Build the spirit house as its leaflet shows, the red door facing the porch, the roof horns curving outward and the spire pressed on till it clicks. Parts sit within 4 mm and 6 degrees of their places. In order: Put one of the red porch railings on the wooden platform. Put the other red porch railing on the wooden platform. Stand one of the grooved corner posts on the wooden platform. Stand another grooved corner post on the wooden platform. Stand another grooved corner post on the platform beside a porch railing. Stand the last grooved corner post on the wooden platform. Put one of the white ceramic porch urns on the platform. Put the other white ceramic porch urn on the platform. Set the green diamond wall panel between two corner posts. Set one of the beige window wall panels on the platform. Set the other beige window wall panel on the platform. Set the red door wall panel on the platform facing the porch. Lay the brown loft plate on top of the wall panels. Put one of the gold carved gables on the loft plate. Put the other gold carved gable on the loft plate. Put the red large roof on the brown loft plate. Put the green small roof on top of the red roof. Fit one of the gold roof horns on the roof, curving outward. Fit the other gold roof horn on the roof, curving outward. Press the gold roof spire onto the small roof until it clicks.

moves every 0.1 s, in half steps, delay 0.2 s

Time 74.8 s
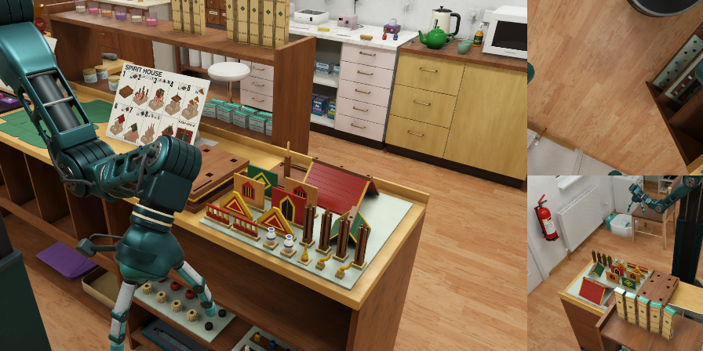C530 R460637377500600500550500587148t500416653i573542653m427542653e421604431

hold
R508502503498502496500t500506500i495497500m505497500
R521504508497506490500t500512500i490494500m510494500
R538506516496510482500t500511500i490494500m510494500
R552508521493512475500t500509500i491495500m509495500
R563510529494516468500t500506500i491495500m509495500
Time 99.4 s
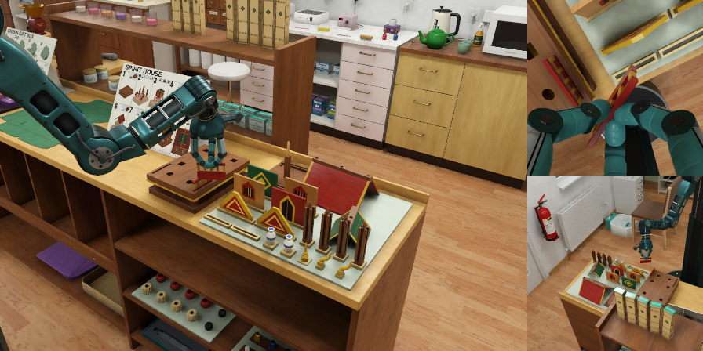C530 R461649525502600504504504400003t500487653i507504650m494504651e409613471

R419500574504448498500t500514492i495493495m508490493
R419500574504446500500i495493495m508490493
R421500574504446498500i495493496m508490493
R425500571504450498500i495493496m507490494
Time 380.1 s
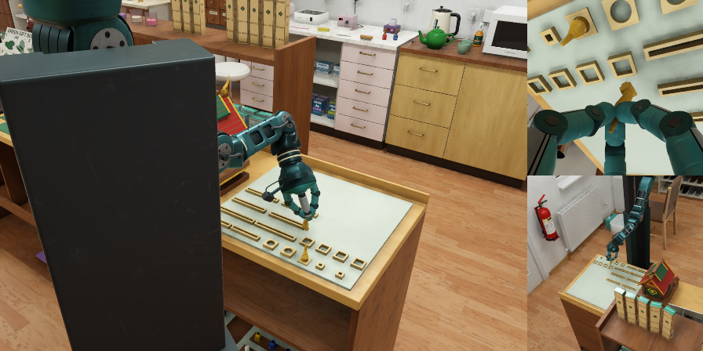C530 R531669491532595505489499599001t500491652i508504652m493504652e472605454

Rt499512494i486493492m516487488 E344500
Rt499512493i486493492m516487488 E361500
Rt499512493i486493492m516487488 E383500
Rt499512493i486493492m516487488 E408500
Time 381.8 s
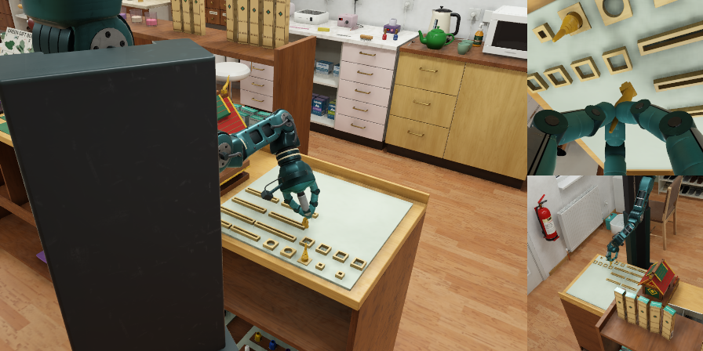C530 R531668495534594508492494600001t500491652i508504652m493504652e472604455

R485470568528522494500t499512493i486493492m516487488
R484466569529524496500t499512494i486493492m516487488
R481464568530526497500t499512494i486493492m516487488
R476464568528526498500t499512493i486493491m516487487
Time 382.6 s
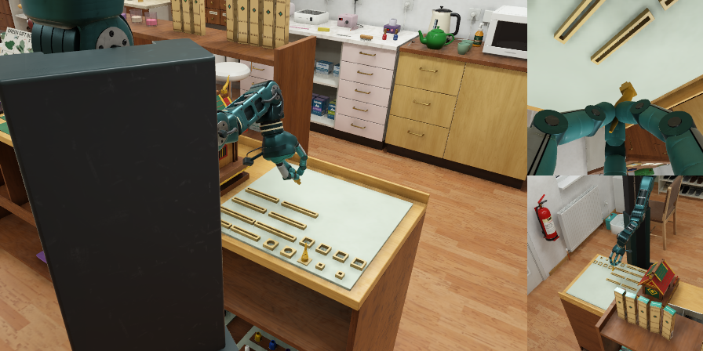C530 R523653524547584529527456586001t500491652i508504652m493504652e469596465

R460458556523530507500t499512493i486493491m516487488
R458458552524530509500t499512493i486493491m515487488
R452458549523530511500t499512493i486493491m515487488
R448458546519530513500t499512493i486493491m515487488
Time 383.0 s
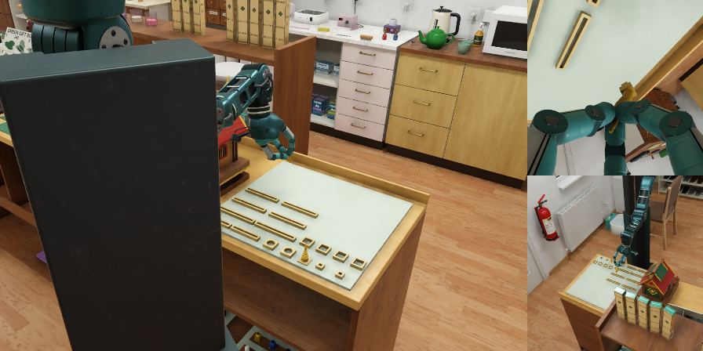C530 R515644537550580532546444568001t500491652i508504652m493504652e467592470

R443458544517532514500t499512493i487493491m515487488
R441456540516532515500t499512494i487494492m515487489
R435456537513530518500t499512493i487493492m515487488
R432456534512530521500t499512493i486493492m516487488
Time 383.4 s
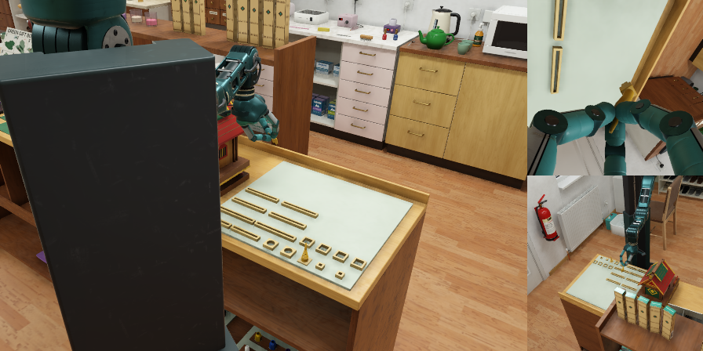C530 R503635546550581531566441547001t500491652i508505652m493504652e463587475

R426456530510530522500t499512493i486493492m516487488
R422454527508530523500t499512493i486493492m515487488
R418452523505530524500t499512493i486493492m516487488
R411452517501528526500t499512493i486493492m516487488
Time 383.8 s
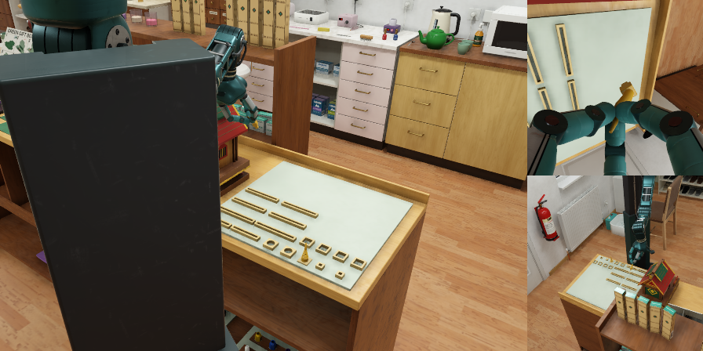C530 R487625553543586527583450526001t500491651i508505652m493504652e459581480

R407452512499528527500t499512493i486493491m516487488
R405450509497526528500t499512493i486493491m515487488
R404450502494524529500t499512494i486493492m515487489
R406448497491522528500t499512494i486494492m515487489
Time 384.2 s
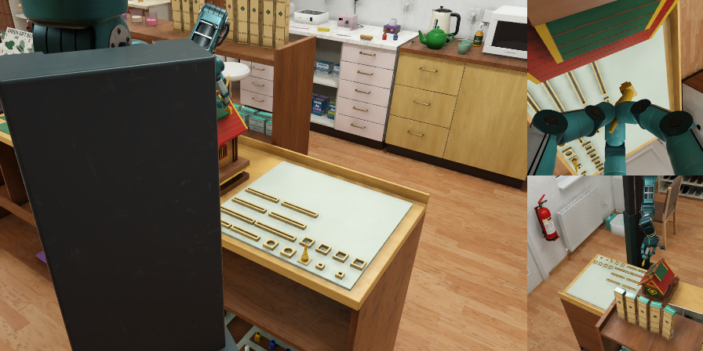C530 R467615556530593519594468507001t500491651i508504652m493504652e454575484

R408450492490520527500t499512493i486494492m515487488
R418462489490516522500t499512493i486494492m516487488
R440490490492512517500t499512493i486494492m516487488
R462516493494508511500t499512493i486494492m516487488
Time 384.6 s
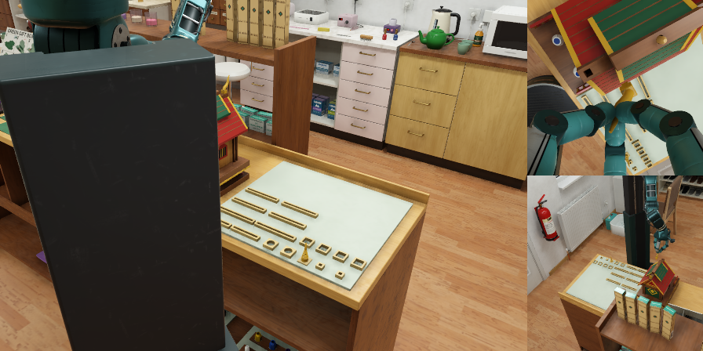C530 R447605554514599509599486494001t500491652i508505652m493504652e448570487

R483528497t499512493i486494492m516487488
R497522499499500503500t499512493i486494492m516487488
R500512500t499512493i486494492m516487488
Rt499512493i486494492m516487488
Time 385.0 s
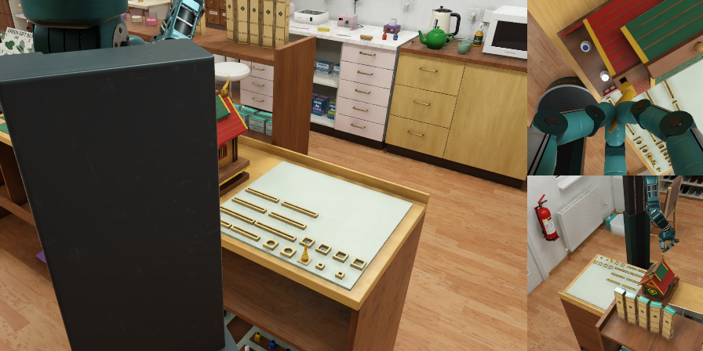C530 R441609553509599506599491491001t500491652i508505652m493504652e447572487

R500500500t499512493i486494492m516487488
Rt499512493i486494492m516487488
R500500500t499512493i486494492m516487488
R500502500498498496500t499512493i486494492m516487488
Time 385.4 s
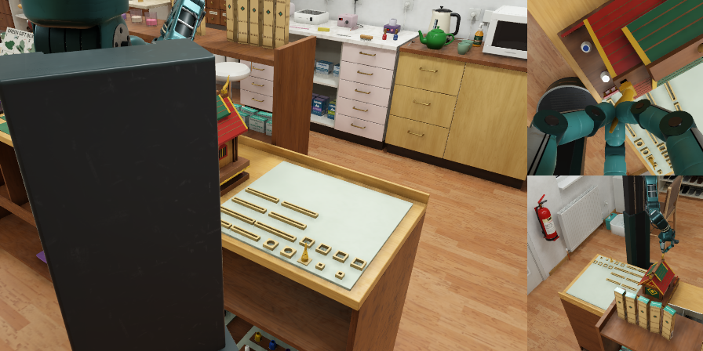C530 R441609554509599506599492491001t500491651i508505652m493504652e447572487

Rt499512493i486494492m516487488
R498502501t499512493i486494492m516487488
R498502501499500498500t499512493i486494492m516487488
Rt499512493i486494492m516487488
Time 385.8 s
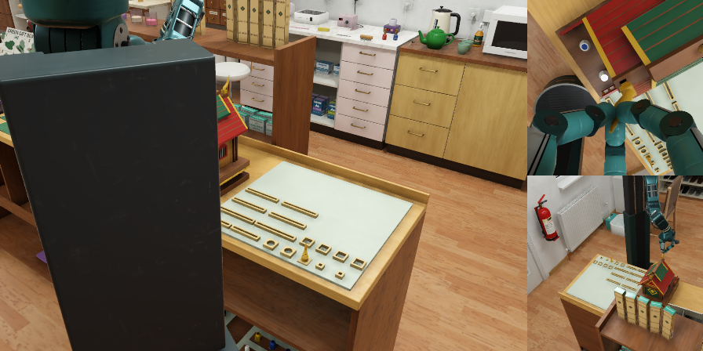C530 R441610554510599505599490492001t500491651i508505652m493504652e446571487

R499502498t499512494i486494492m516487488
R499506498t499512494i486494492m516487488
R500508500t499512493i486494492m516487488
R500508500t499512493i486494492m516487488
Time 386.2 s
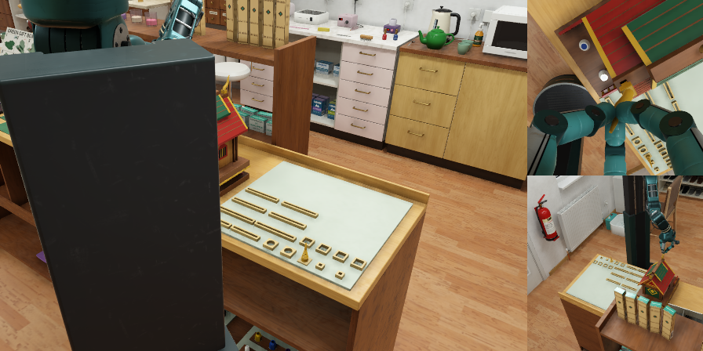C530 R441611553511599505599489492001t500491652i508505652m493504652e446572487

R500508500t499512493i486494492m516487488
Rt499512493i486494492m516487488
Rt499512493i486494492m516487488
Rt499512493i486494492m516487488
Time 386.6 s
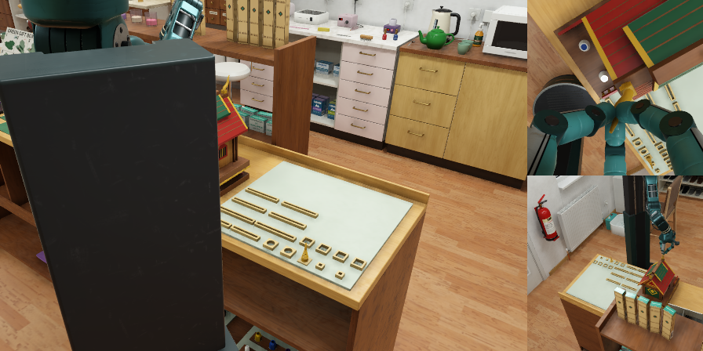C530 R441612554511599505599489492001t500491651i508505652m493504652e446572487

Rt499512493i486494492m516487488
R500502500t499512493i486494492m516487488
R500506500501500502500t499512493i486494492m516487488
R500510500t499512494i486494492m516487488
R500508500501500502500t499512494i486494492m516487488
R500506500t499512493i486494492m516487488
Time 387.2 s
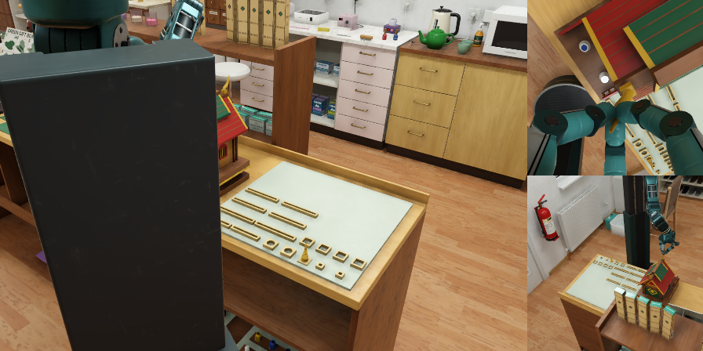C530 R441613554510599505599490492001t500491652i508505652m493504652e446573486

Rt499512493i486494492m516487488
Rt499512493i486494492m516487488
Rt499512493i486494492m516487488
Rt499512493i486494492m515487488
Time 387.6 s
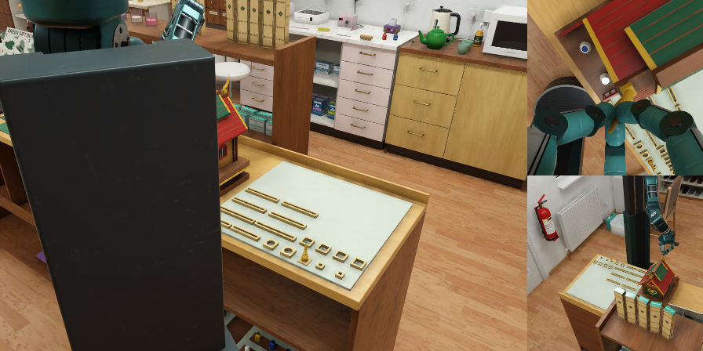C530 R441614554510599506599491492001t500491652i508505652m493504652e446573486

Rt499509495i490495494m512490492
Rt500503498i496498498m504496497
Rt500499500i501500500m499500500
Rt500499500i501501500
Rt500499500i502501500m499501500
Rt500498500i502501500m498501500
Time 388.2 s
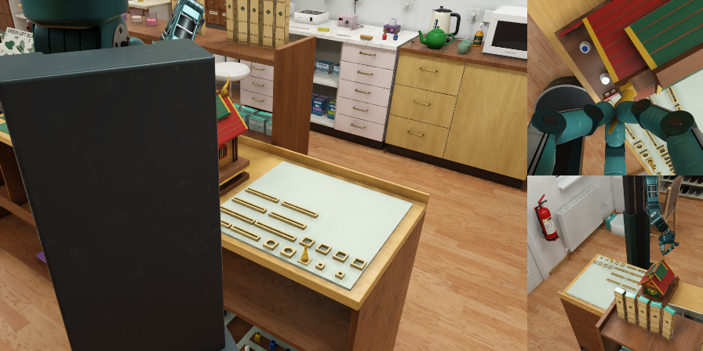C530 R441614553510599505599491492005t500489652i509505652m491505653e446573486

Rt500494500i505503500m494503499
Rt500488500i509505500m490506499
Rt500492500m492505500
Rm495503500
R499496498m499501500
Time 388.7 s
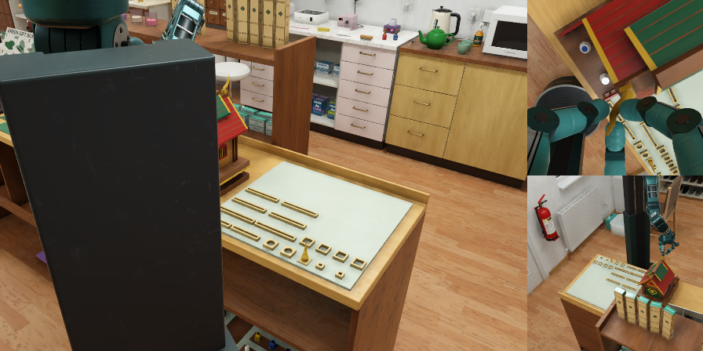C530 R441614554510599505599491492020t500480652i515509652m484509652e446573486

R500488500
R503476501
R511456504504498498500
R525450506506494495500
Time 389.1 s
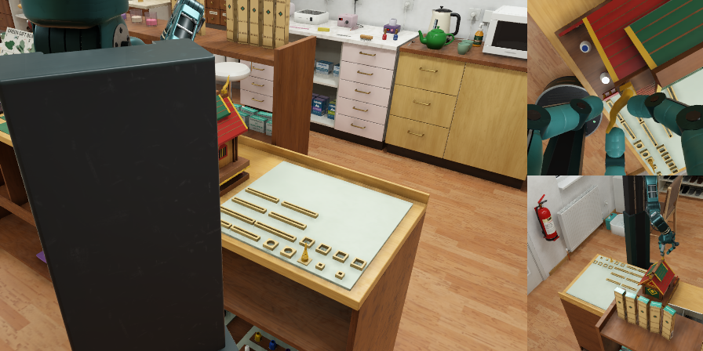C530 R441612554510599505599491492026t500479652i519511652m481511652e447572487

R554480512511488486500
R583520517517482479500
R596544517520476476500
R600546516519472474500
